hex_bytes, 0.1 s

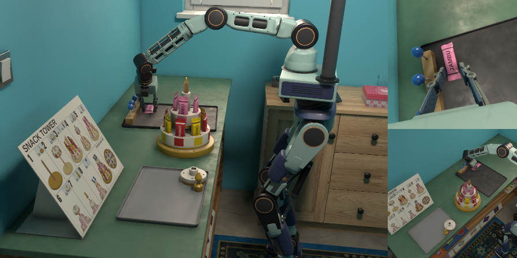R -190 728 1987, 3 87 50, 100 0 -8, 42. Base. Camera 1518, 1 39 92, 100 -2 0

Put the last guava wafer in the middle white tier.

7FA7FE805800800800C5D800800800
